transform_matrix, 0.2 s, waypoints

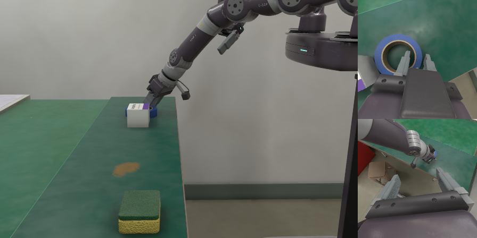R 378 -219 237, 66 35 -67, 57 -81 13, 94. L 604 -209 25, 52 -33 -79, -54 -84 -1, 38. Camera 534 1132 332, -3 -97 -26, -100 3 0
right matrix: 0.494 0.571 0.655 0.378 0.467 -0.810 0.354 -0.219 0.733 0.131 -0.667 0.237; gripper: 0.094
left matrix: 0.665 -0.541 0.516 0.604 -0.431 -0.841 -0.326 -0.209 0.610 -0.006 -0.792 0.025; gripper: 0.038

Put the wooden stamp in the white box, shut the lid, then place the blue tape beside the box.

right matrix: 0.494 0.571 0.656 0.378 0.467 -0.810 0.353 -0.220 0.733 0.132 -0.667 0.237
left matrix: 0.664 -0.540 0.517 0.595 -0.431 -0.841 -0.326 -0.202 0.612 -0.006 -0.791 0.038
